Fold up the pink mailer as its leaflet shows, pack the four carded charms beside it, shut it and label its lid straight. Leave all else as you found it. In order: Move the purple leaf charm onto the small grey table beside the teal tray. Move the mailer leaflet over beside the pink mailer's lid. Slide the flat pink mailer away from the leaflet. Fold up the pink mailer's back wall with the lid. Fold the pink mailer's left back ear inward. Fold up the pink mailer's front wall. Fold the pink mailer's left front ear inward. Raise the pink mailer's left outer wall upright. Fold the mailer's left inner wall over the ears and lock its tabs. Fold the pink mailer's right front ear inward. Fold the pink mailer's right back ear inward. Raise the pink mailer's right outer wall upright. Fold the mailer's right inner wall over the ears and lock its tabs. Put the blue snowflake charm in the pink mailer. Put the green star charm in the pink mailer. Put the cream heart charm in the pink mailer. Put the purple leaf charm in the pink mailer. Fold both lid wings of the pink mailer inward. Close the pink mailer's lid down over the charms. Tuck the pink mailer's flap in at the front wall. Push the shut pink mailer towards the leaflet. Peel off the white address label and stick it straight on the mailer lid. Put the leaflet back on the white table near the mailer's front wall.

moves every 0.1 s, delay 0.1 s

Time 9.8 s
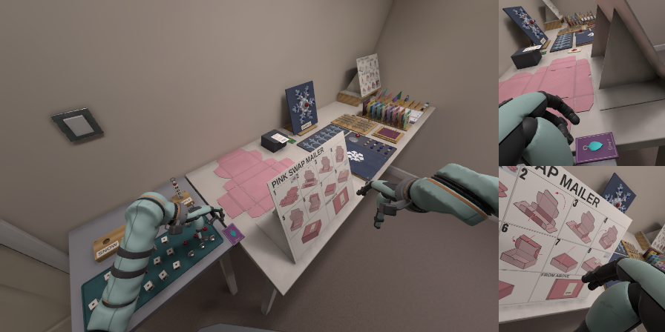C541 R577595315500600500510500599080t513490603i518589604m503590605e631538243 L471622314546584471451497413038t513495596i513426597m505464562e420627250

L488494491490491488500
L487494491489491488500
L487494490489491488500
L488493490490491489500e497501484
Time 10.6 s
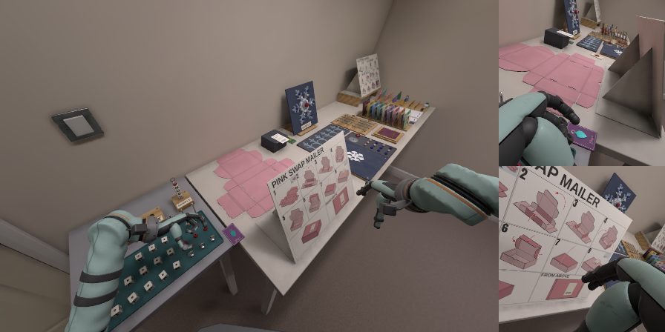C541 R577595315500600500510500599080t513490603i518589604m503590605e631538243 L462617307580550467473481406038t513495596i513426597m505464562e415627236

L488494490490491488500e501500481
L489494490489491488500e502500481
L489494490489491489500e501499481
L488494489490491489500
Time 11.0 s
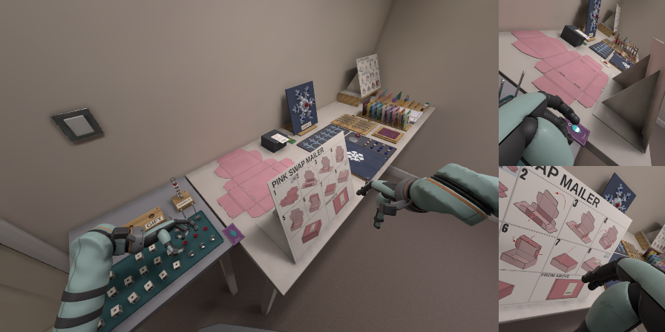C541 R577595315500600500510500599080t513490603i518589604m503590605e631538243 L457613302593527474484468407038t513495596i513426597m505464562e414626225

L488494489490491488500
L489494489489491488500
L489494489489491488500
L490495490491491489500
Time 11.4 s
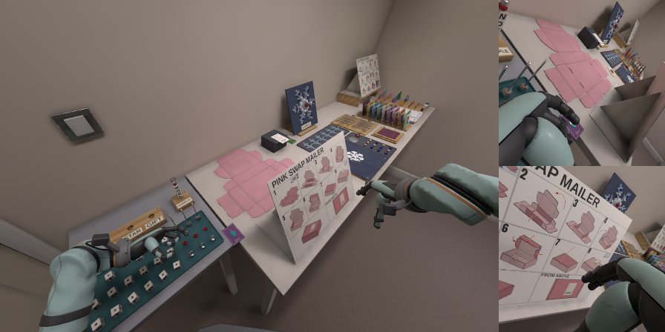C541 R577595315500600500510500599080t513490603i518589604m503590605e631538243 L453611299598509484489457410038t513495596i513426597m505464562e415625217

L494496494494495493500e506500489
Le503501498
hold
hold
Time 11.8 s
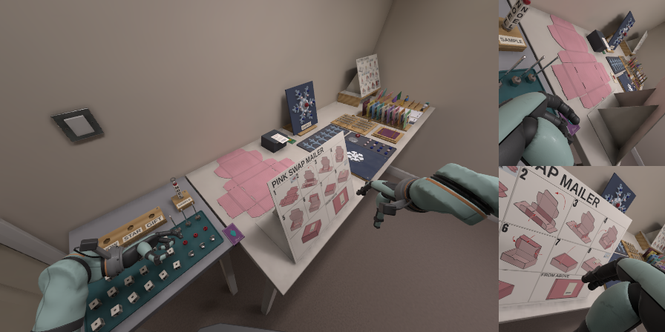C541 R577595315500600500510500599080t513490603i518589604m503590605e631538243 L450610297599500490491451413038t513495596i513426597m505464562e416625212

hold
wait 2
R497500498499501502500
R493502496498501505500
R489504494496502509500
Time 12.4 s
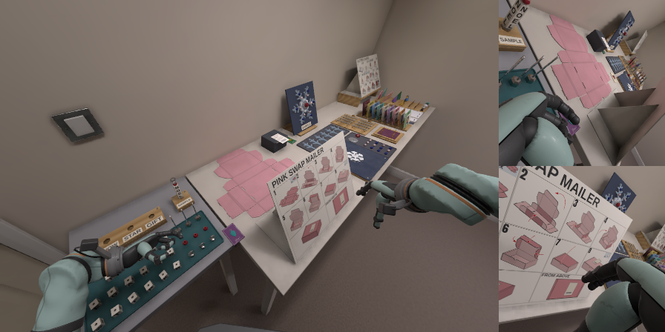C541 R577595315499600499511501599080t513490603i518589604m503590605e631538243 L451610297599500490491451413038t513495596i513426597m505464562e416625212

R484506492493504513500
R479507489491505516500
R475506487490506520500
R471504486487508523500
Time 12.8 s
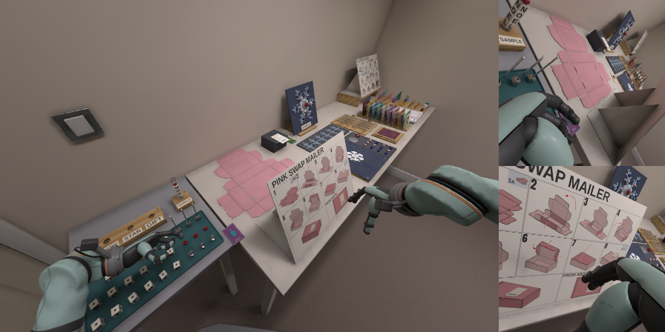C541 R569598311480598490515513598080t513490603i518589604m503590605e631540244 L451610297599500490491451413038t513495596i513426597m505464562e416625212

R467502485485510527500
R464498485482513530500e501516503
R463493485479515533500e502519501
R463487487477517535500
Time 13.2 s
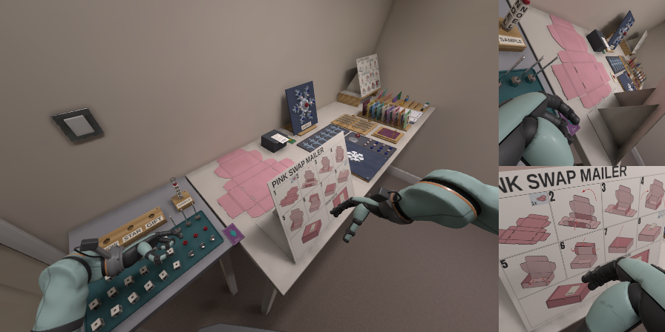C541 R554599305442578476519541589080t513490603i518589604m503590605e631545245 L451610297599500490491451413038t513495596i513426597m505464562e416625212

R465480491473520537500
R468474495469523540500
R475470502466525541500
R483467510462527542500
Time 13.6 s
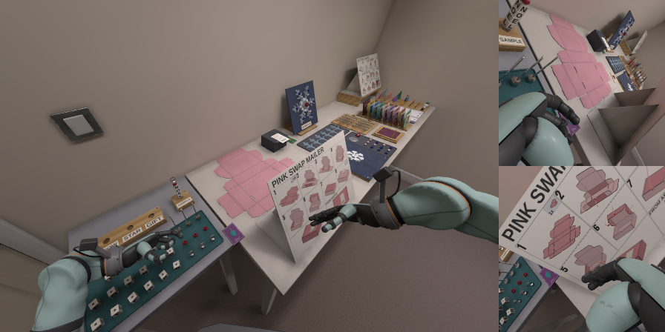C541 R537589301405523479507580559080t513490603i518589604m503590605e632553245 L451609297599500490491451413038t513495596i513426597m505464562e416625212

R493466518459528543500
R505469525456529544500
R517476530453529545500e500527486
R528486534450529546500e500525484
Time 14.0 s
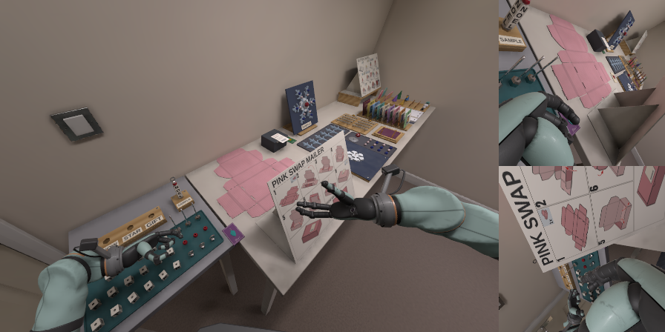C541 R534573310412462527463592508080t513490603i518589604m503590605e632563242 L450609297599500490491451413038t513495596i513426597m505464562e416625212

R538498534447529547500e499526481
R546512531446528548500e498527479
R550525525446527549500e497525477
R551536517446526550500
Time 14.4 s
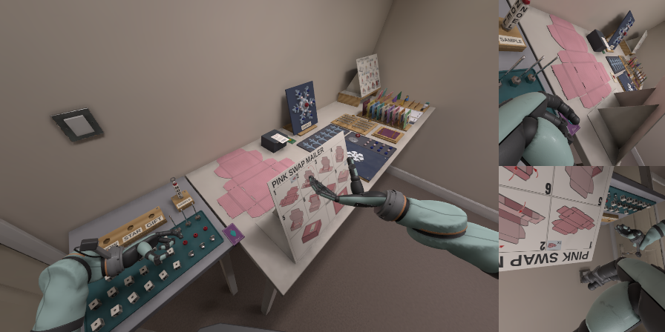C541 R552573327468466589409537481080t513490603i518589604m503590605e631574235 L451610297599500490491451413038t513495596i513426597m505464562e416625212

R549544506446525550500
R544550494447524550500
R538552483449523550500e493520469
R530551474451522550500e491520467
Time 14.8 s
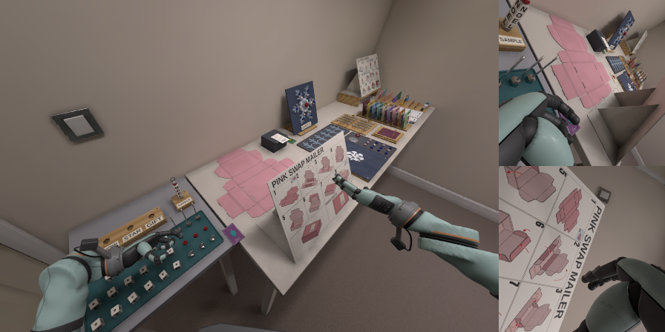C541 R575594331504538592411460520080t513490603i518589604m503590605e630582223 L450610297599500490491451413038t513495596i513426597m505464562e416625212

R522546467454521549500e491515468
R516538462456520547500e491511468
R510529459460518546500e491508468
R504520459463516545500e491505469
